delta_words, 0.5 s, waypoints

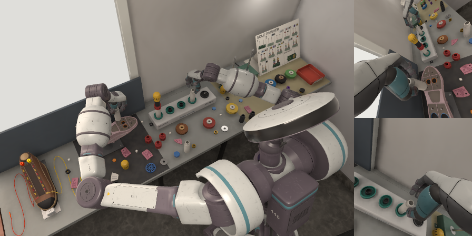R 111 1212 1100, -2 100 1, -51 -2 86, 44, tips 21 26 153, 34 90 154, 9 90 154. L -321 1131 858, -24 97 2, -62 -14 -77, 22, tips 21 -36 152, 34 -79 154, 8 -79 154. Base. Camera 1403, 1 81 58, 100 -1 0

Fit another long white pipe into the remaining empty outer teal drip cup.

R left 20 up 8 near 155 ccw 6 tipright 1t500500500i500499500m500499500 L right 173 down 1 near 28 tipaway 1 ccw 18 tipright 2 close 15t503469489i497516494m500516493 B500500500
